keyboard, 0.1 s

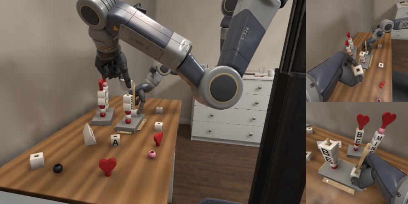R -80 273 788, -7 91 -40, -98 0 18, 17, tips 15 24 124, 16 67 126, 6 44 74, -10 40 66, -22 39 60. L -82 103 564, 36 91 20, 49 0 -87, 15, tips 15 -25 124, 15 -65 125, 7 -45 63, -10 -43 56, -22 -41 51. Base. Camera 321, 1 28 96, 100 -2 0

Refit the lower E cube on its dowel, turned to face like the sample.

R> x2 thumb 0 1 0 index 0 -1 -1 L> x14
